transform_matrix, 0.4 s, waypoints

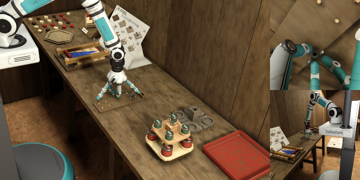R 529 -204 833, 0 0 -100, 15 99 0, 27, tips 0 -22 146, 111 -36 131, 13 17 147, -13 17 147, -113 -37 129. Base. Camera -96 -1494 1827, 41 72 -56, 88 -47 5
matrix: -0.988 0.154 -0.003 0.529 0.154 0.988 -0.002 -0.204 0.003 -0.002 -1.000 0.833; gripper: 0.027; thumb: 0.000 -0.022 0.146; index: 0.111 -0.036 0.131; middle: 0.013 0.017 0.147; ring: -0.013 0.017 0.147; little: -0.113 -0.037 0.129
base: 0.000 0.000 0.000

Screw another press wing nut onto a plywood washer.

matrix: -0.988 0.154 -0.002 0.528 0.154 0.988 -0.002 -0.204 0.001 -0.003 -1.000 0.823; thumb: 0.000 -0.022 0.147; index: 0.113 -0.037 0.129; middle: 0.012 0.018 0.146; little: -0.113 -0.036 0.130
